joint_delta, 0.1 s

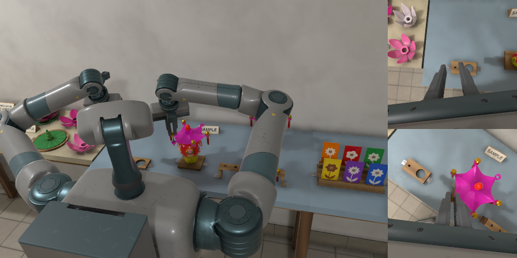R joints 97 10 -77 109 -101 94 71, 561 90 206, 36 17 -92, 44 -90 0, 9. L joints 94 59 -69 125 -99 102 72, 567 330 220, 41 7 -91, 18 -98 0, 30. Torso joints 575. Base. Camera -435 -322 928, 79 26 -56, 26 -96 -8

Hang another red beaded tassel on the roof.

R478503483515475489510498 B500500500
